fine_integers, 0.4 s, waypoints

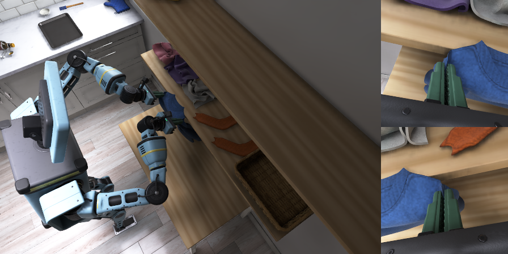R 617 -98 1145, 82 1 -58, 1 -100 0, 3. L 620 106 1144, 82 0 -57, 0 -100 0, 3. Base. Camera 322 -699 2236, 26 43 -87, 85 -53 -1
61707,-9751,114496,-27821,-154,-14407,304,61967,10638,114445,-27852,-8,-14481,324,0,0,0

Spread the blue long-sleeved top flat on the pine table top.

58983,-9732,98728,-28203,-109,-13618,222,59118,10523,98674,-28228,38,-13652,175,8,-2,0
